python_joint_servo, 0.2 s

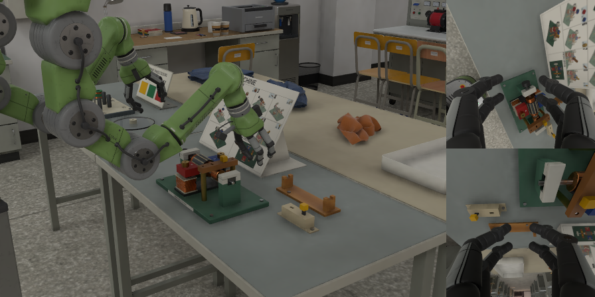R joints 6 -1 38 86 136 122 53, 586 -257 968, 41 -7 -91, 20 98 2, 30, tips 19 -23 146, 18 23 146, -18 22 146, -18 -23 146. L joints -5 -11 57 92 63 -151 -140, 528 156 1057, 41 -3 -91, 80 -47 38, 60, tips 19 38 147, 18 -38 146, -18 -38 146, -18 38 146. Torso joints 753. Base. Camera -435 -1195 1488, 64 68 -34, 72 -69 -2
right.servo_j([0.105, -0.015, 0.664, 1.510, 2.381, 2.136, 0.923])
right.gripper.move(0.030)
right.move_thumb(0.019, -0.023, 0.146)
right.move_index(0.018, 0.023, 0.146)
right.move_middle(-0.018, 0.022, 0.146)
right.move_ring(-0.018, -0.023, 0.146)
left.servo_j([-0.093, -0.188, 0.990, 1.613, 1.094, -2.640, -2.448])
left.gripper.move(0.060)
left.move_thumb(0.019, 0.038, 0.147)
left.move_index(0.018, -0.038, 0.146)
left.move_middle(-0.018, -0.038, 0.146)
left.move_ring(-0.018, 0.038, 0.146)
torso.move(0.753)
base.move(0.000, 0.000, 0.000)

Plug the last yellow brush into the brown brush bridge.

right.servo_j([0.233, 0.014, 0.625, 1.479, 2.470, 2.069, 0.852])
right.move_middle(-0.018, 0.023, 0.146)
right.move_ring(-0.018, -0.022, 0.146)
left.move_index(0.018, -0.037, 0.146)
left.move_ring(-0.018, 0.037, 0.146)
